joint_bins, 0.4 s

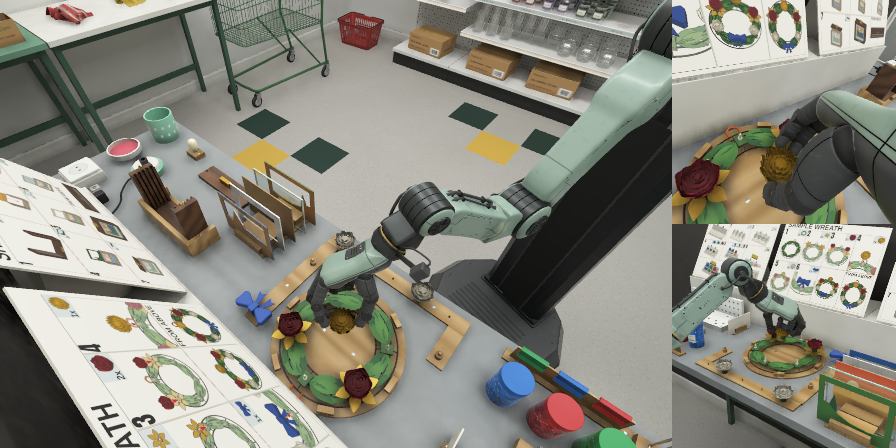R joints 3 28 96 -6 -83 41, 765 -16 98, 22 30 -93, 79 -61 -1, 46, tips 20 24 148, 31 89 150, 8 88 150, -14 52 67. Torso joints 630. Camera 933 227 711, -34 -56 -76, -86 52 1

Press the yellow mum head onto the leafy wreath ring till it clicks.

118 165 58 120 160 141 69 128 128 128 128 128 128 128 128 128 128 128 128 128
